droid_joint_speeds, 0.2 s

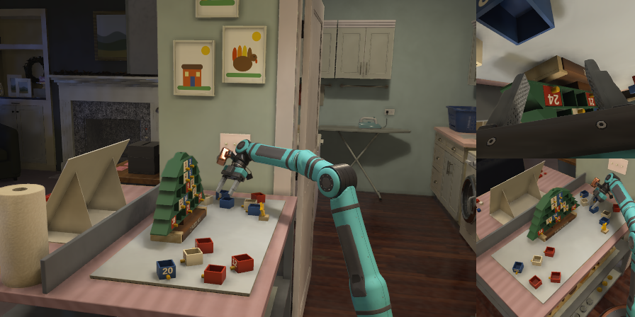R joints 34 19 73 41 96 -100, 769 -305 97, 26 61 -75, -92 39 0, 65. Base. Camera 71 1576 638, 31 -93 -19, -95 -32 2

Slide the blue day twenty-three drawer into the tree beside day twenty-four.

[0.14, 0.41, -0.56, -0.20, 0.62, -0.59, 0.41, 0.000, 0.000, 0.00]
